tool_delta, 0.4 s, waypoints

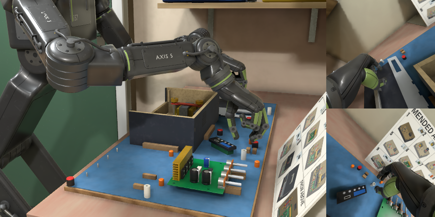R 193 313 812, 0 100 1, 98 0 -18, 23, tips 15 28 124, 23 66 125, 6 66 125, -10 40 66, -22 39 60. L 247 303 1198, 16 98 -6, -93 17 31, 13, tips 15 -27 124, 15 -67 125, 7 -43 74, -10 -40 66, -21 -39 60. Base. Camera 390, 0 29 96, 100 1 0

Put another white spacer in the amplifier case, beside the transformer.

R501501541499500499501t500500500i500500500m500500501r500500500l500500500 L500500500t500499500i500501500m500500500r500500500l500500500 B500500500
